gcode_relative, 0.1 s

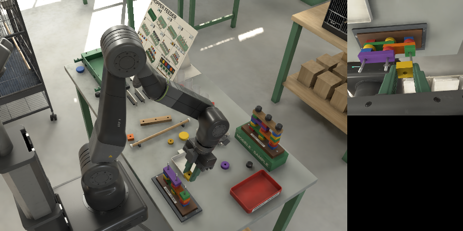R 320 -150 162, -34 -1 -94, 4 -100 -1, 26. Base. Camera -89 -707 1143, 37 60 -71, 86 -51 1

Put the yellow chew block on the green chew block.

G91 G1 X0.3 Y-3.8 Z-0.5 A0.0 B0.0 C0.0 S0.4
